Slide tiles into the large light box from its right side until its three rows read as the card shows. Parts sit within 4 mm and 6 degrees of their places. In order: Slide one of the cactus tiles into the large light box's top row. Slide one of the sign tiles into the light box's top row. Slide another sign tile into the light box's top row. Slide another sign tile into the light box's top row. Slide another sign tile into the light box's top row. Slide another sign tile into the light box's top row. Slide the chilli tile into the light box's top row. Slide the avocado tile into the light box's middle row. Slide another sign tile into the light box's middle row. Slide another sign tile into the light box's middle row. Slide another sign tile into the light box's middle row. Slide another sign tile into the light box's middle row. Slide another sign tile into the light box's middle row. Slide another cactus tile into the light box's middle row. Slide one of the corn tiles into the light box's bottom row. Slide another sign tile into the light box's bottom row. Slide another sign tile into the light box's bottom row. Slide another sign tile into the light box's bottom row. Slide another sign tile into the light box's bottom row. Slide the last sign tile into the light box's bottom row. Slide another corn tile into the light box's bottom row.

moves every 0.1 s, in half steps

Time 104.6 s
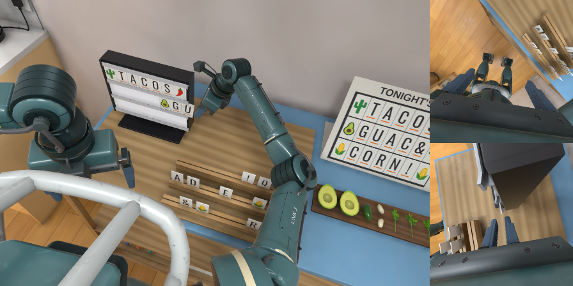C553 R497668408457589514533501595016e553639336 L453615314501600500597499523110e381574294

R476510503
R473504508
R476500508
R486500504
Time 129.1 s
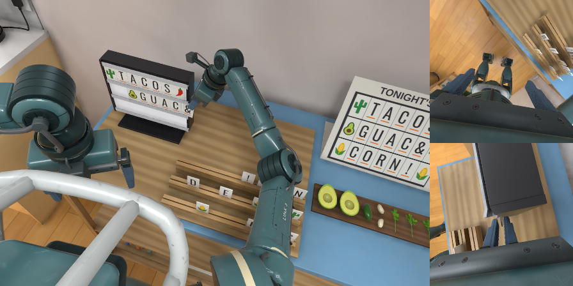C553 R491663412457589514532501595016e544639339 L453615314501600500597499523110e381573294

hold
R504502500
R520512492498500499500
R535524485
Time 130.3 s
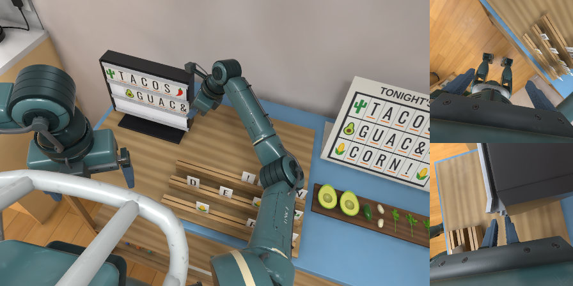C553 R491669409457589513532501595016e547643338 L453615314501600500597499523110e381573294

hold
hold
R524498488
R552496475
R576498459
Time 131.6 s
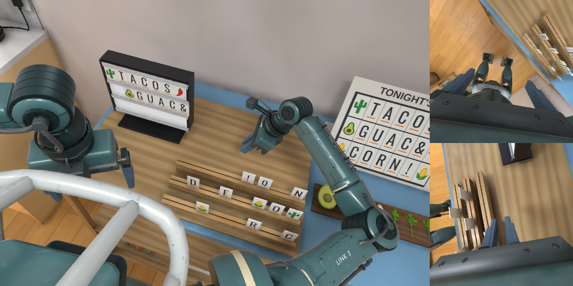C553 R534670376457589515533500594016e588637302 L453615314501600500597499523110e381573294

R578508417
R576508416e528348395
R578508417
R579508419
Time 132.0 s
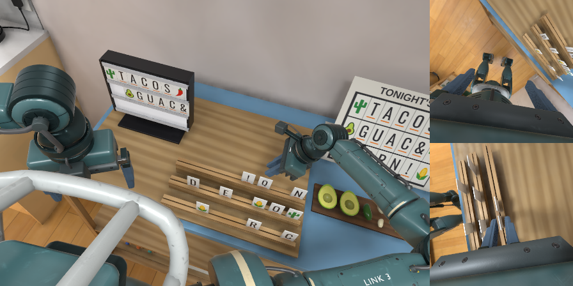C553 R551671358458589515532499595016e595608279 L453615314501600500597499523110e381574294

R577510418499500502500
R575514418
R571518420
R558524438
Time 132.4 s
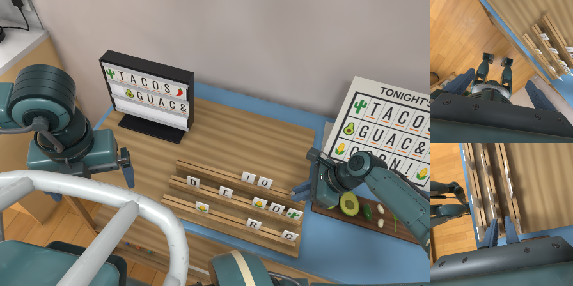C553 R567674340458589515532499595016e592596262 L453615314501600500597499523110e381574294

R538526457
R520518479
R506506492500500500500
R500500500
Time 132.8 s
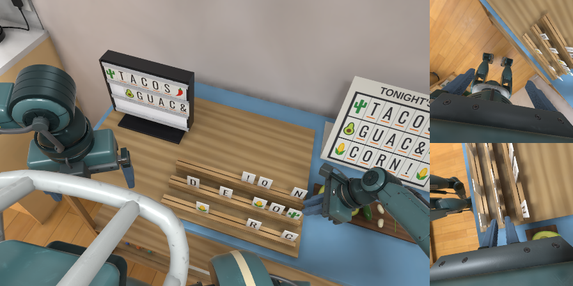C553 R572678334458589515532499595016e592595259 L453615314501600500597499523110e381574294

hold
R500504500
R498518499
R498534499501500498500
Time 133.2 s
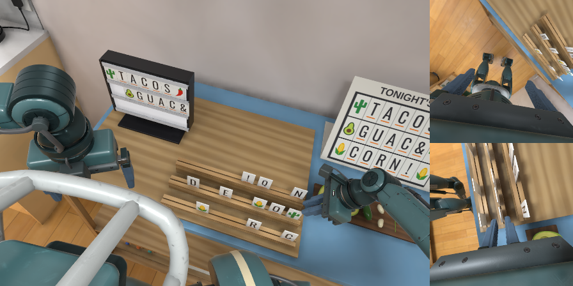C553 R572679334458589515532499595016e592596259 L453615314501600500597499523110e381574294

R498536499
R500528500
hold
R500504500
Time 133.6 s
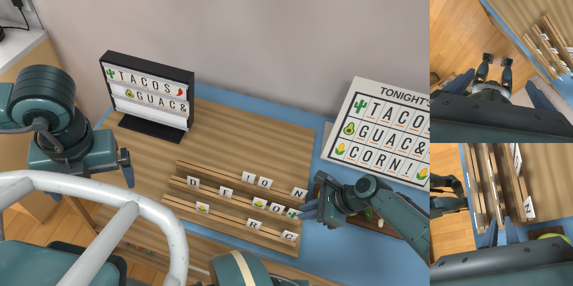C553 R572685334458590515532499595016e593597261 L453615314501600500597499523110e381574294

hold
hold
R500500500500500500484
hold
hold
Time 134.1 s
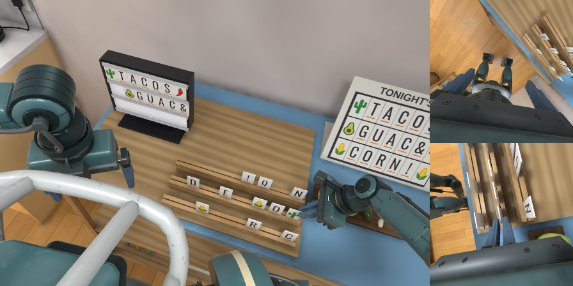C553 R572685334458590515532499595003e593597261 L453615314501600500597499523110e381574294

hold
hold
hold
R500496500
R502478501
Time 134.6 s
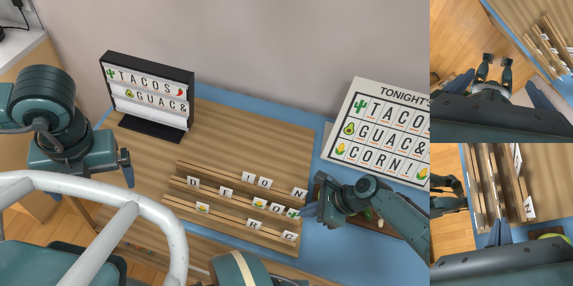C553 R572685334458590515532499595001e593597261 L453615314501600500597499523110e381574294

R502454501e491480486
R497428505e488474485
R495410513e488476485
R489406530e494484499
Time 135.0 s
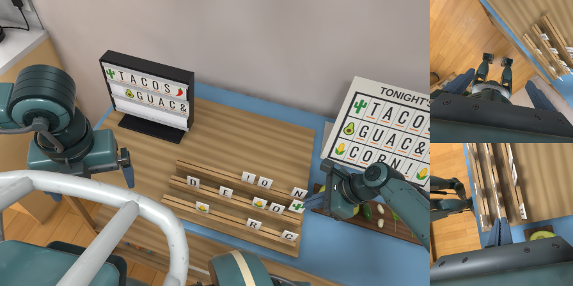C553 R572670336458590516532498595001e591593257 L453615314501600500597499523110e381574294

R480412546
R469430563498500499500
R461450579
R454470587e511530583
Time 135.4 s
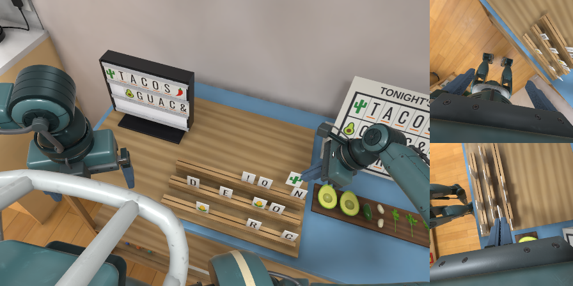C553 R565655349459590515532499595001e592594266 L453615314501600501597499523110e381573294

R453484586e509540586
R460494567
R470500545
R476500533e505548541
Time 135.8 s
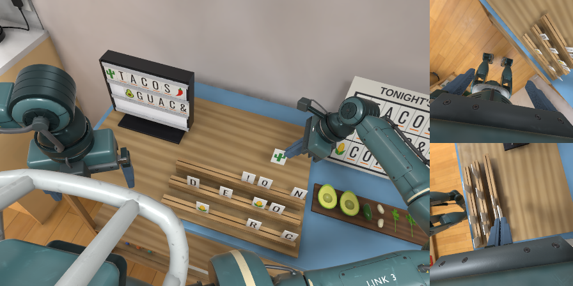C553 R557653363458590515533500595001e593602281 L453615314500600501597499523110e381573294

R479500532e504550540
R478502534500498500500e499544540
R477506535500500500500e491510538
R471506539
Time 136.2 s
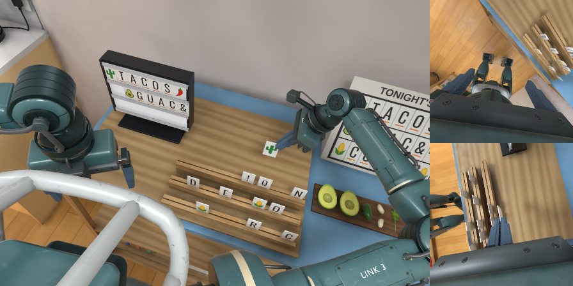C553 R552654370458590514532500595001e593610289 L453615314500600500597499523110e381574294

R464506542500500500500
R461508545499500502500
R451512554
R438516567
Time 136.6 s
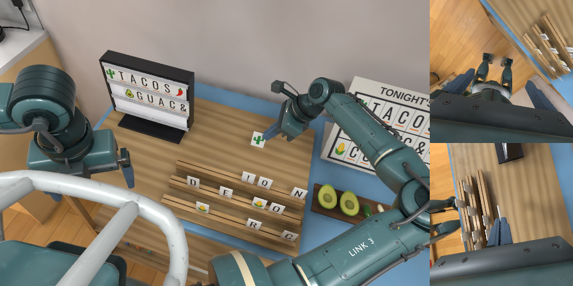C553 R544656380458590514533501595001e585598300 L453615314500600501597499523110e381574294

R426518572499500502500
R420518571
R416518564
R414516561
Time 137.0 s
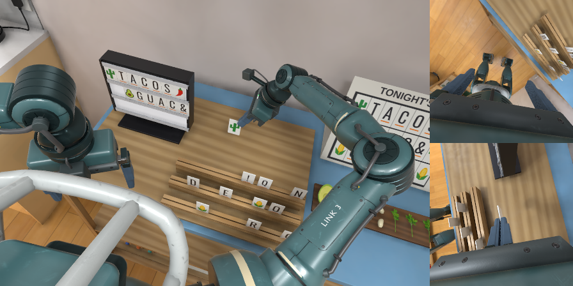C553 R527660395457590513532502595001e571593318 L453615314500600501597499523110e381574294

R410512554e433508562
R409508549e437514555
R423504539e451518542
R440502527
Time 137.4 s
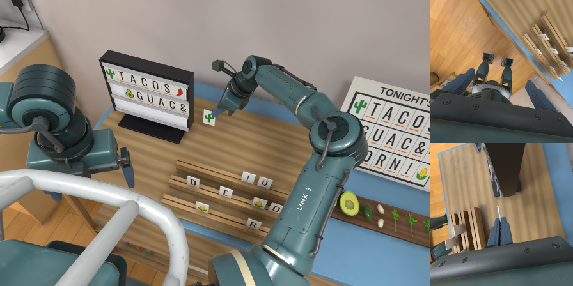C553 R508662406457589513532502595001e557596330 L453615314501600501597499523110e381573294

R467500515
hold
hold
hold
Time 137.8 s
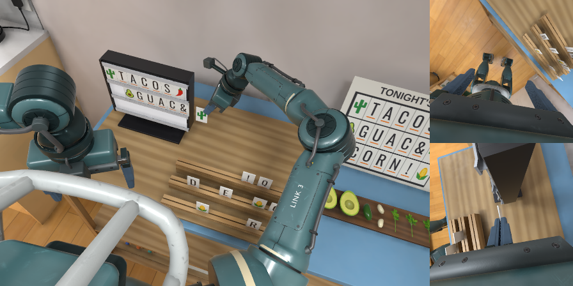C553 R504662408457589514532501595001e554597332 L453615314501600500597499523110e381573294

R500500500
hold
R490498506503500499500
R477496513505500498500
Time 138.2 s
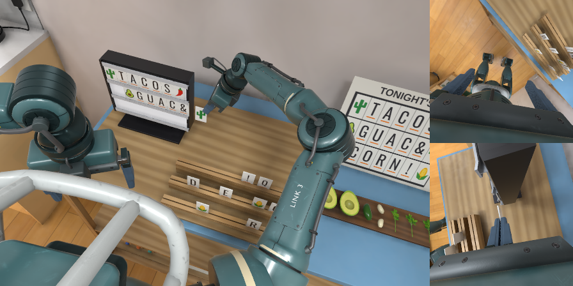C553 R503662408457589515533500595001e554597332 L453615314501600500597499523110e381573294

R470496514
R471498512
R474500511e485514512
R475500509e487516511
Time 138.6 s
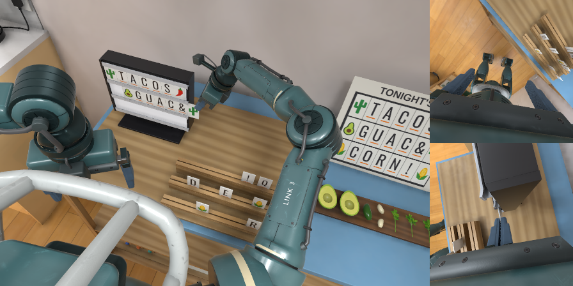C553 R496661411458589516533499595001e549598334 L453615314501600500597499523110e381573294

R475500509
R473500508
R481502506
hold
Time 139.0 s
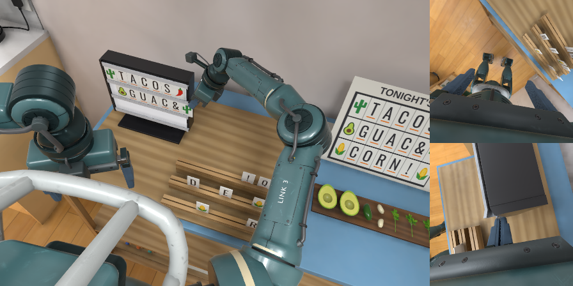C553 R492661412458589516532499595001e546599336 L453615314501600500597499523110e381574294

hold
hold
R502500501500500500515
hold
hold
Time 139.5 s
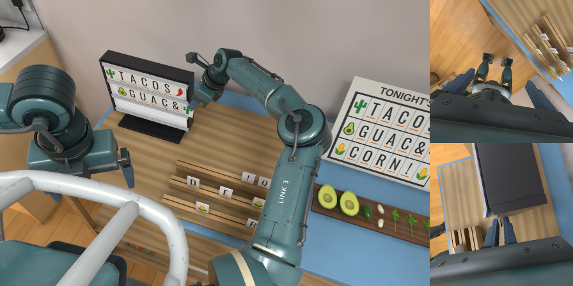C553 R492662413457589516532499595016e546599336 L453615314501600500597499523110e381574294

R500500500
R501500498
R514508494500500504500
R534520486502500510500
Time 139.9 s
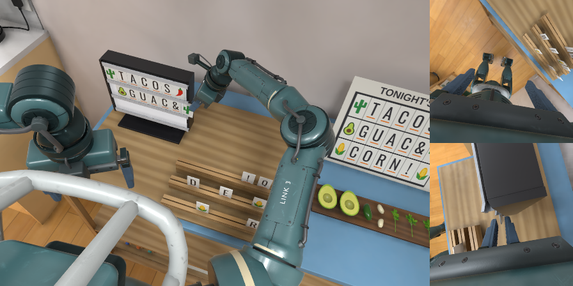C553 R494663412456588516533499595016e548599336 L453615314501600500597499523110e381574294

R529528475503500515500
R510526469507500517500
R488516480505500512500
R474508498
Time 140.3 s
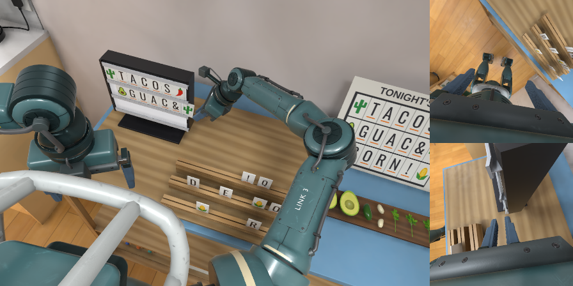C553 R496667407447583519533499594016e558603332 L453615313501600500597499523110e381574294

R471504507e476494512
R476502508e474490511
R486500506
hold
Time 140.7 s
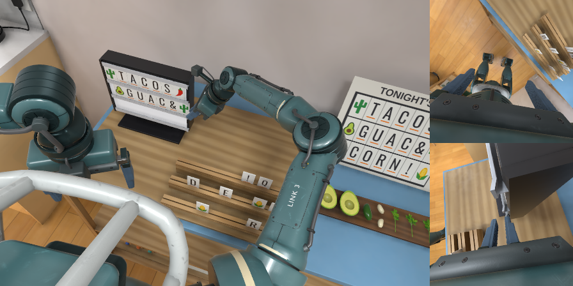C553 R491668409448583519533499594016e553602334 L453615314501600500597499523110e381574294

hold
hold
R496502500
R490502502
R487500502
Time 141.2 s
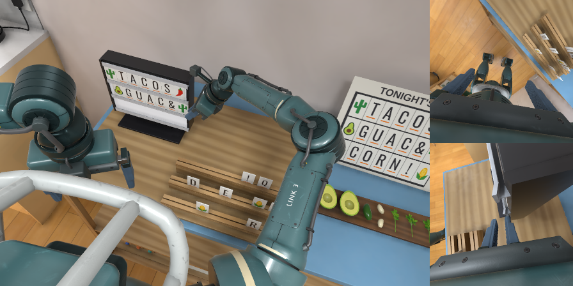C553 R490668409447583519533499595016e553602334 L453615314501600500597499523110e381574294

R487500502
R489500503
R491500504e486494504
hold
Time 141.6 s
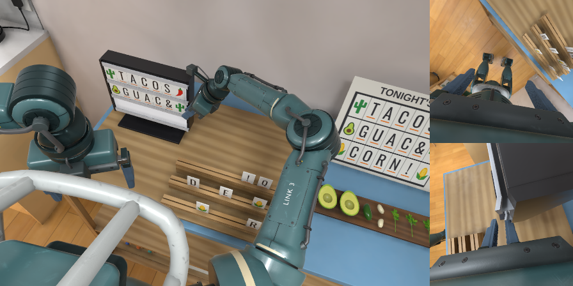C553 R487668410447583519533499595016e550601335 L453615314501600500597499523110e381574294

hold
hold
R520498488
R539496473
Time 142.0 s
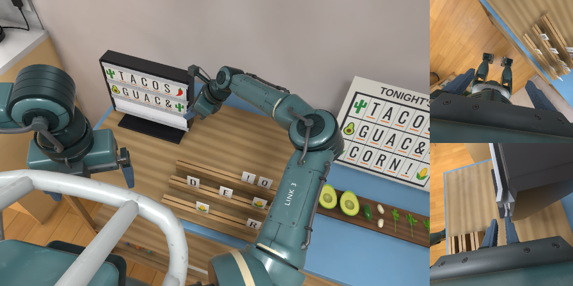C553 R490668408448583519533499594016e552600334 L453615314501600500597499523110e381574294

R556498453
R562504433498500499500
R551508416497500496500
R537512404497498494500
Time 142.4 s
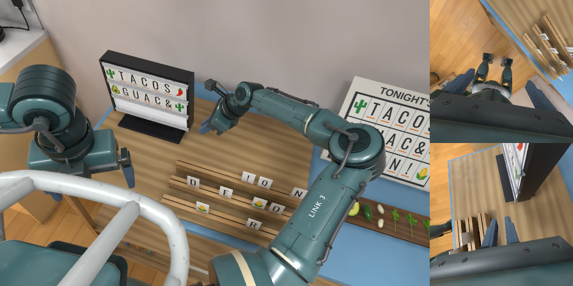C553 R502669393449584519533499594016e566598324 L453615314501600500597499523110e381574294

R526516399497498494500e549478445
R520518398496500491500e541474445
R516518397496500491500
R514518397496500491500
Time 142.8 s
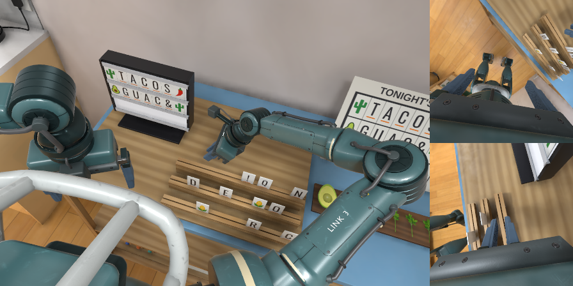C553 R505672371453587517533500595016e576594312 L453615314501600500597499523110e381574294

R509520396495500493500
R506524399495500493500e520482458
R503528400e513480462
R501530408
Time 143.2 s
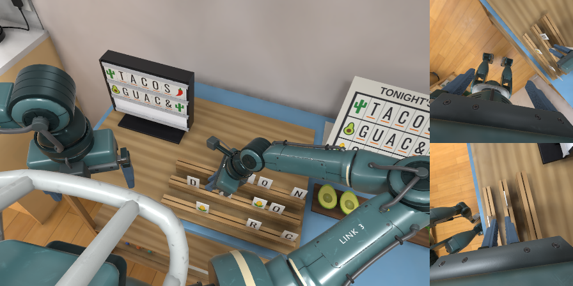C553 R506677349457589515533500595016e581590302 L453615314501600500597499523110e381573294

R500530428
R499528454499500497500
R500520478
hold
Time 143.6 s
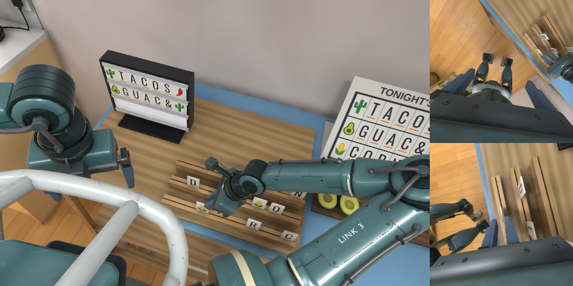C553 R506682341458589515533500595016e580587301 L453615314501600500597499523110e381573294

hold
hold
R498516504
R498534508501500498500
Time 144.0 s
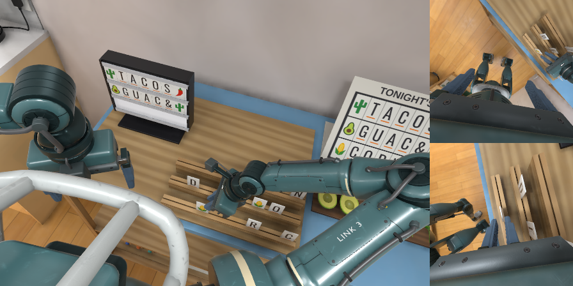C553 R506685341458589514532500595016e580587302 L453615313501600501597499523110e381573294

R499536506e476496533
R499526502e483496523
Re492500511
R500504500
